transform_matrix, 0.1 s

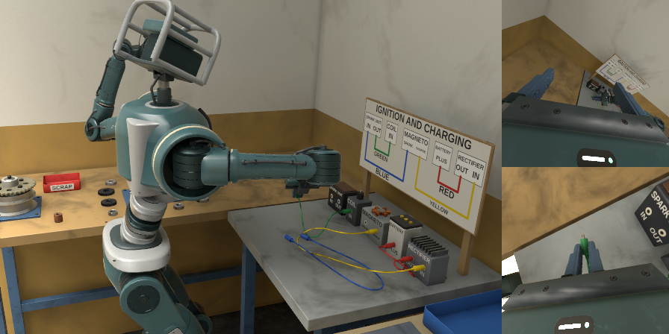R 483 88 81, 15 60 -78, 97 -23 0, 13. L 172 416 463, 96 -5 -29, 8 -91 41, 110. Base. Camera -214 -1315 732, 33 88 -34, 94 -34 3
right matrix: 0.184 0.972 0.145 0.483 0.762 -0.235 0.604 0.088 0.621 0.000 -0.784 0.081; gripper: 0.013
left matrix: 0.285 0.075 0.955 0.172 0.417 -0.908 -0.053 0.416 0.863 0.413 -0.290 0.463; gripper: 0.110
base: 0.000 0.000 0.000

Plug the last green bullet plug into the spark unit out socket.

right matrix: 0.314 0.917 0.248 0.491 0.719 -0.400 0.569 0.085 0.621 0.000 -0.784 0.085; gripper: 0.000
left matrix: 0.286 0.075 0.955 0.172 0.417 -0.908 -0.053 0.416 0.863 0.413 -0.290 0.463
